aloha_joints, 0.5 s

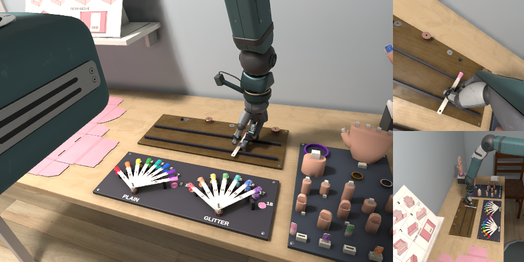R joints 19 78 81 18 -1, 518 -145 829, -53 17 -83, 79 -26 -56, 0, tips 47 47 118, 20 45 119, 5 40 63. Torso joints 863. Base. Camera -45 -256 1273, 76 33 -56, 34 -93 -9
[0.337, 1.356, 1.419, 0.313, -0.019, 0.00, 0.047, 0.047, 0.118, 0.020, 0.045, 0.119, 0.005, 0.040, 0.063, 0.863, 0.000, 0.000, 0.000]

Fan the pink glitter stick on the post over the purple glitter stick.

[0.337, 1.388, 1.391, 0.309, -0.019, 0.00, 0.047, 0.046, 0.118, 0.020, 0.045, 0.119, 0.005, 0.040, 0.063, 0.863, 0.000, 0.000, 0.000]
